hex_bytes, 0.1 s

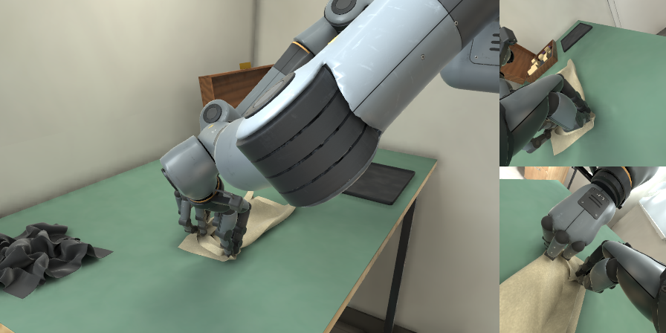R -80 416 777, 3 100 2, -47 3 -88, 0, tips 13 44 122, 24 54 126, 6 59 121, -14 43 56. L -16 425 717, 2 100 2, -51 3 -86, 0, tips 16 -34 123, 23 -45 123, 6 -46 124, -14 -43 56. Base. Camera 1224, 1 34 94, 100 -4 0

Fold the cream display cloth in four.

800800800800800800FFF800800800800800800800800800800800800800800800800800800FFF800800800800800800800800800800800800800800800
